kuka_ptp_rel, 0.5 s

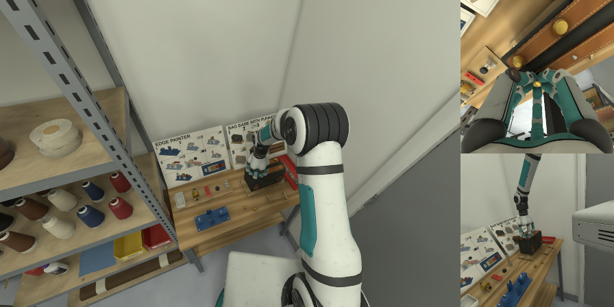R joints -13 42 99 0 39 166, 595 126 167, 0 0 -100, -89 -46 0, 14, tips 0 -15 145, 14 -4 146, 9 12 146, -9 13 146, -14 -4 146. Torso joints 829. Base. Camera 21 197 953, 66 8 -75, 12 -99 0

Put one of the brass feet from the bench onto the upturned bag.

PTP_REL {A1 -0.03, A2 0.05, A3 -0.14, A4 -0.10, A5 0.19, A6 -8.42}
GRIP(16.5)
SET_thumb({thumb_x 0.0, thumb_y -3.1, thumb_z 1.1})
SET_index({index_x 7.9, index_y -2.7, index_z 3.9})
SET_middle({middle_x 3.7, middle_y 5.0, middle_z 2.8})
SET_ring({ring_x -1.9, ring_y 4.5, ring_z 1.8})
SET_little({little_x -9.2, little_y -1.8, little_z 5.0})
